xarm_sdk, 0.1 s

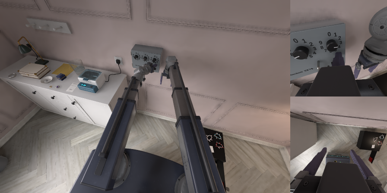R 749 36 903, 0 0 -100, 0 -100 0, 80. L 776 151 1057, 90 -25 -35, -27 -96 0, 0. Camera 33 22 1596, 60 17 -78, 28 -96 0
right.set_servo_cartesian([748.9, 36.3, 902.9, 179.9, 0.1, 0.0])
right.set_gripper_position(850)
left.set_servo_cartesian([776.1, 150.8, 1056.6, 179.8, -69.3, -15.3])
left.set_gripper_position(0)

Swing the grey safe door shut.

right.set_servo_cartesian([748.9, 36.3, 902.9, 179.9, 0.0, 0.0])
left.set_servo_cartesian([778.9, 150.6, 1057.4, 179.7, -69.2, -14.8])
